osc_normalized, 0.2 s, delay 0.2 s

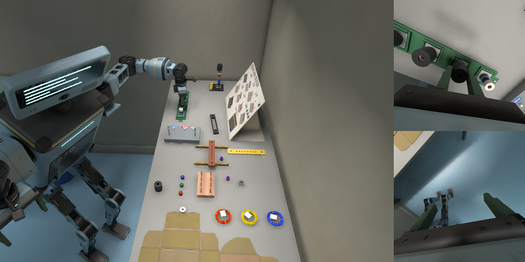R 340 -364 278, 0 0 -100, 0 -100 0, 110. L 267 666 54, 0 1 -100, 61 -79 -1, 34. Base. Camera 968 -504 983, -35 68 -65, 89 45 0

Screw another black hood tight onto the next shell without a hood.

[0.000, 0.000, 0.000, 0.000, 0.000, 0.000, -1.00, 0.002, -0.002, -0.007, 0.003, -0.005, -0.657, 0.46, 0.000, 0.000, 0.000]
